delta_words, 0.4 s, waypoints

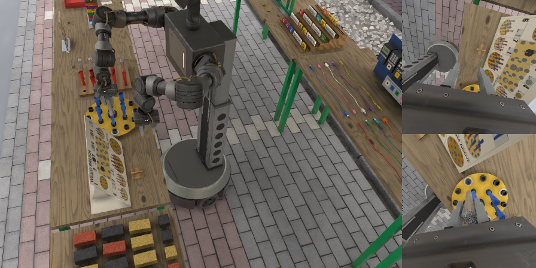R -428 1281 1307, 0 100 0, -100 0 -1, 26. L -194 1220 1062, 0 100 0, -97 0 -25, 42. Base. Camera 2343, 3 75 66, 100 -4 0

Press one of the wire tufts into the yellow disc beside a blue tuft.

R right 2 down 87 near 9 tipaway 0 close 13 L right 0 tipaway 0 B500500500
